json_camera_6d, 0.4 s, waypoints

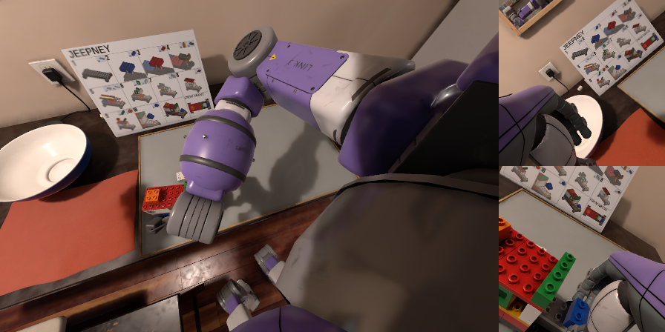R -113 83 480, -2 48 88, -13 -87 47, 26, tips 15 26 124, 24 67 125, 7 67 125, -10 43 56. L -510 59 230, 0 49 87, 19 86 -48, 24, tips 15 -27 124, 24 -67 126, 7 -66 125, -10 -40 66. Base. Head -41 61. Camera 547, 0 -48 -87
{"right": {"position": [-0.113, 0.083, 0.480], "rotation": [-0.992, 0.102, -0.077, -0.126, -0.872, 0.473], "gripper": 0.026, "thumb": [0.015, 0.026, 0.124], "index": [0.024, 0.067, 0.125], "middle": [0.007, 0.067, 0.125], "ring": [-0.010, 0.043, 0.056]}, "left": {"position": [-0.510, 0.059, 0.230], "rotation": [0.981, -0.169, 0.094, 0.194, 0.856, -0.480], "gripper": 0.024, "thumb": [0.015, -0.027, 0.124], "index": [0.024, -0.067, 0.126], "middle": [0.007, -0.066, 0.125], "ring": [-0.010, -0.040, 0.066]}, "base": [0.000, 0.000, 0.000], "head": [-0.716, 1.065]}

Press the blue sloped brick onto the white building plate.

{"right": {"position": [-0.113, 0.084, 0.481], "rotation": [-0.992, 0.102, -0.076, -0.126, -0.872, 0.473], "gripper": 0.011, "thumb": [0.017, 0.051, 0.116], "index": [0.023, 0.056, 0.122], "middle": [0.006, 0.055, 0.121], "ring": [-0.010, 0.043, 0.056]}, "left": {"position": [-0.510, 0.059, 0.230], "rotation": [0.981, -0.169, 0.094, 0.194, 0.856, -0.480], "gripper": 0.024, "thumb": [0.015, -0.027, 0.124], "index": [0.024, -0.067, 0.126], "middle": [0.007, -0.067, 0.125], "ring": [-0.010, -0.040, 0.066]}, "base": [0.000, 0.000, 0.000], "head": [-0.716, 1.064]}
